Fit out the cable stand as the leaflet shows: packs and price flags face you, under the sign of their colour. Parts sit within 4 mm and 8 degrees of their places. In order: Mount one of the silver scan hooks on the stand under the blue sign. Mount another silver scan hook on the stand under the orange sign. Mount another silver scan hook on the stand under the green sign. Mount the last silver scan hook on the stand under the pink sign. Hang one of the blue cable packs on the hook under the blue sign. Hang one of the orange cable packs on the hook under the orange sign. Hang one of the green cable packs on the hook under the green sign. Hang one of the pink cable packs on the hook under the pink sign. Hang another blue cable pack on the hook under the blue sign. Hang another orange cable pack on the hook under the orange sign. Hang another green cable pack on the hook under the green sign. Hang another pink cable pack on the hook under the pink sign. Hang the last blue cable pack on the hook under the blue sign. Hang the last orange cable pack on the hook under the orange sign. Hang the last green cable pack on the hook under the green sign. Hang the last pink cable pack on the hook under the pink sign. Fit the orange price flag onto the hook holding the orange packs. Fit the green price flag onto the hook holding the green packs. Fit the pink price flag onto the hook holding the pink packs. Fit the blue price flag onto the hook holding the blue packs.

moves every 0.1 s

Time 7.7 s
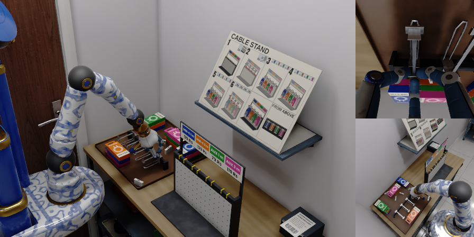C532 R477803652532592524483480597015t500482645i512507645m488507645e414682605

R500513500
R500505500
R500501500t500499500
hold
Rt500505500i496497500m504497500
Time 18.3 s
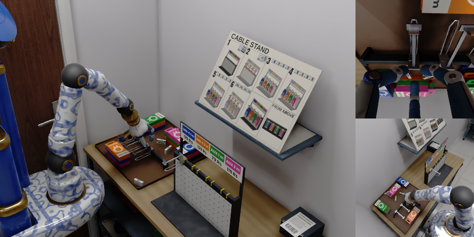C532 R465797666531592524484480597026t500479646i518510647m482510647e408681608

R505515502
R502514501
R500512500
R500512500
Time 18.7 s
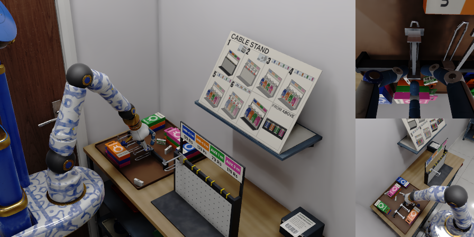C532 R466803666531592524484480597026t500479646i518510647m482510647e411683612

R500510500
R500504500
hold
hold
Rt500505500i495497500m505498500
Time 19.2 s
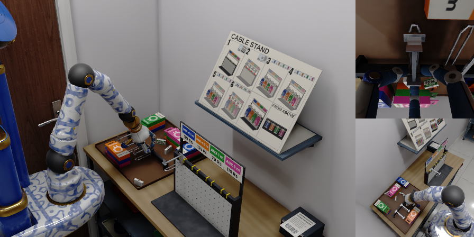C532 R466806666531592524484480597026t500479646i518510647m482510647e412684614

hold
Ri495497500m505497500
Rt500505500i495497499m505497499
Rt500505500i495497500m505497500
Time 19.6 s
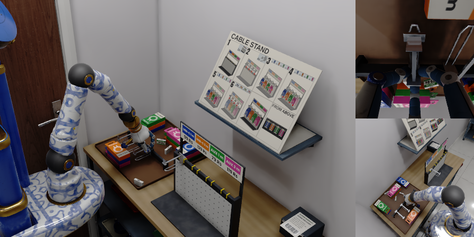C532 R466806666531592524484480597014t500484646i513507647m487508647e412684614

Ri495497500m505497500
Rt500505500i495498500
Rt500505500i495497499m506497499
Rt500505500i498500499m507496499
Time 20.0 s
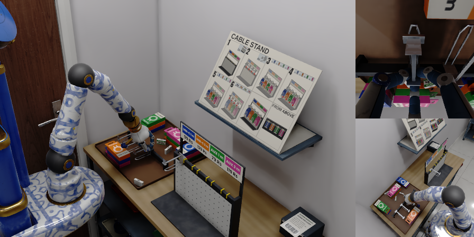C532 R466806666531592524484480597007t500490647i510505648m488506648e412684614

Rt500506500i499500499m503498499
Rt500503499i495498498m506497497
Rt500506496i491495495m510494494
Rt500508494i487492493m514491491
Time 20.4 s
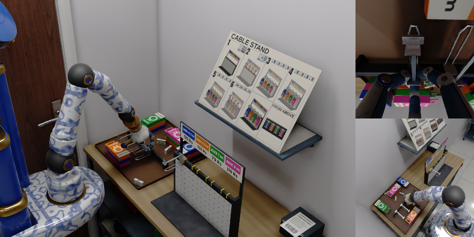C532 R466806666532592524484480597006t500491648i509505648m489506648e412684614

Rt500509494i486492492m515491491
R501496500t500509495m515492491
R501486499m515493492
R501477499i490498495
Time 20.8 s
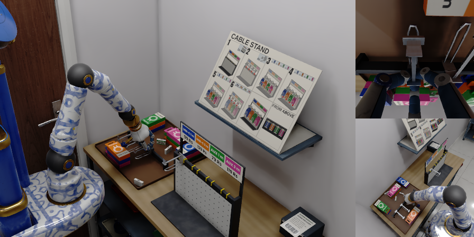C532 R466803666531592524484480597002t500492646i506500646m489506648e411683612

R500475500
R500482501i491500496m514492492
R500492500
R500498500
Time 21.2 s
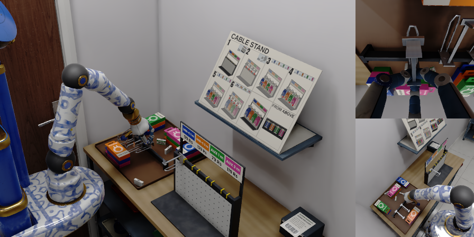C532 R466796666531592524484480597002t500492646i506501646m489506648e408681607

Ri491501496m514490491
hold
R505494494501500501500
R513483485501499503500
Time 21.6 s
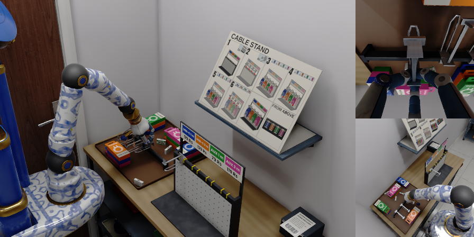C532 R467795665531592525484480597001t500492646i506501646m489506648e408680606

R519474475502499504500i491502496
R521470467502498504500
R520468463501498504500m514489491
R517467462
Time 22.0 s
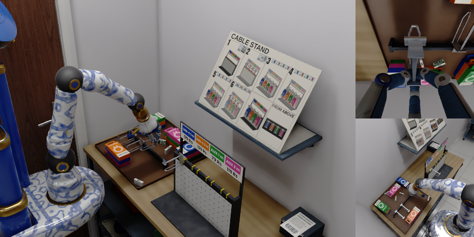C532 R475782652525593528483476596001t500492646i506501645m489506648e404678596

R515466460i491503497
R514464458501500501500
R512464457501500500500
R510465457
